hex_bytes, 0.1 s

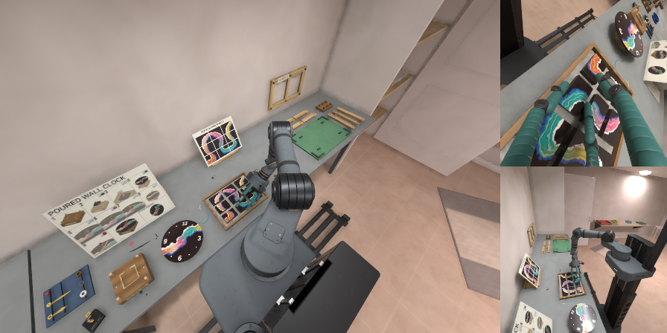R -46 908 449, -56 68 -47, -52 -73 -43, 69. Base. Head -41 52. Camera 948, 0 78 62, 100 0 0

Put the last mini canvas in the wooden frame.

7FD7FE7D3800800800697800800800800800
